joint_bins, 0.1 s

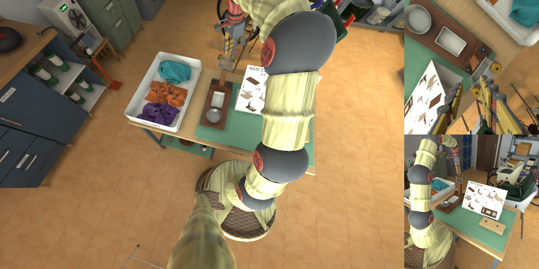R joints -11 21 17 68 -6 67 73, 722 110 1148, 13 -7 -99, 86 50 8, 34. Torso joints 207. Base. Camera 36 198 1672, 36 3 -93, 9 -100 0

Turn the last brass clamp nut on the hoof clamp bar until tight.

121 119 131 137 118 121 121 135 128 128 128 128
